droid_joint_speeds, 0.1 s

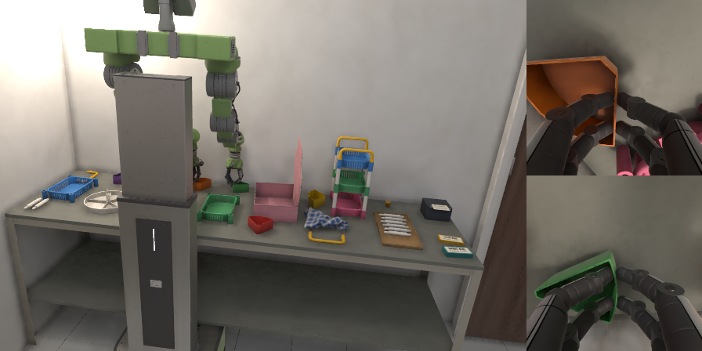R joints -3 19 28 30 153 91 68, 570 -171 806, 0 0 -100, 3 100 0, 0, tips 18 -7 147, 18 9 147, -18 8 147, -18 -8 147. L joints -17 16 22 43 29 -97 13, 536 60 805, 0 0 -100, -84 54 0, 0, tips 18 8 147, 18 -7 147, -18 -7 147, -18 8 147. Torso joints 828. Base. Camera -1472 -528 1635, 93 9 -35, 12 -99 5

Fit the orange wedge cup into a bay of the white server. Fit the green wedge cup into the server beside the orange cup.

[0.00, -0.01, 0.01, 0.01, 0.00, 0.01, 0.00, 1.00, 0.000, 0.059, -0.029, 0.000, -0.091, -0.049, 0.000, -0.091, -0.049, 0.000, 0.091, -0.049, 0.00, -0.01, 0.01, 0.01, 0.00, -0.01, 0.00, 1.00, 0.000, -0.044, -0.029, 0.000, 0.056, -0.040, 0.000, 0.056, -0.039, 0.000, -0.055, -0.039, 0.000, 0.000, 0.000, 0.00]
